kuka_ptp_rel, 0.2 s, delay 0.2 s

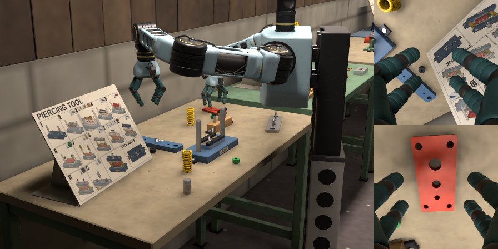R joints 73 90 -93 81 -87 70 -58, 379 -581 52, 0 1 -100, -65 -76 0, 69, tips 19 -43 131, 19 43 131, -19 43 131, -19 -43 131. L joints 101 41 -91 97 -80 96 87, 483 157 246, -1 0 -100, 86 51 0, 34, tips 19 25 131, 19 -25 131, -19 -25 131, -19 25 131. Torso joints 740. Base. Camera 12 1694 665, 21 -93 -30, -98 -21 -1

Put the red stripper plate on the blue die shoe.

R: PTP_REL {A1 -1.17, A2 -0.75, A3 -0.55, A4 -0.64, A5 -0.03, A6 -1.74, A7 -0.16}
R: GRIP(45.8)
R: SET_thumb({thumb_x 0.0, thumb_y 9.1, thumb_z 0.0})
R: SET_index({index_x 0.0, index_y -9.1, index_z 0.0})
R: SET_middle({middle_x 0.0, middle_y -9.0, middle_z 0.0})
R: SET_ring({ring_x 0.0, ring_y 9.0, ring_z 0.0})
L: PTP_REL {A1 0.01, A2 0.05, A3 0.01, A4 0.07, A5 0.00, A6 0.00, A7 0.02}
L: GRIP(34.4)
